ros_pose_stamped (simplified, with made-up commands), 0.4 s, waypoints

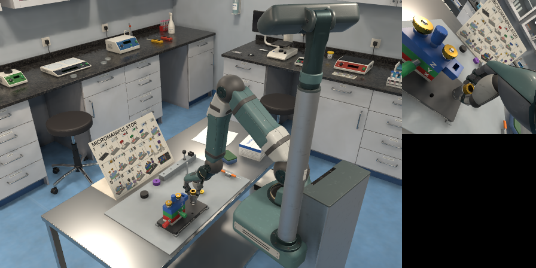R 519 30 90, 2 -8 -100, 99 15 1, 24, tips 15 27 124, 24 66 125, 6 66 125. Base. Camera -471 875 1125, 65 -58 -49, -67 -74 0
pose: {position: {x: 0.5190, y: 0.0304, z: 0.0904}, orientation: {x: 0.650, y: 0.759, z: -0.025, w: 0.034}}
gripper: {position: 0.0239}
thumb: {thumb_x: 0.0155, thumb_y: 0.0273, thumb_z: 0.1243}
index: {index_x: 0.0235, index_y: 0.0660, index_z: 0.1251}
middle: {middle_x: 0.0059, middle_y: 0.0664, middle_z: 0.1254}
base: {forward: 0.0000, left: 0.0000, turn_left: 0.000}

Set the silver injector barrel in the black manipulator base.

pose: {position: {x: 0.5191, y: 0.0308, z: 0.0791}, orientation: {x: 0.655, y: 0.754, z: -0.019, w: 0.033}}
gripper: {position: 0.0089}
thumb: {thumb_x: 0.0146, thumb_y: 0.0363, thumb_z: 0.1223}
index: {index_x: 0.0229, index_y: 0.0621, index_z: 0.1242}
middle: {middle_x: 0.0058, middle_y: 0.0605, middle_z: 0.1232}
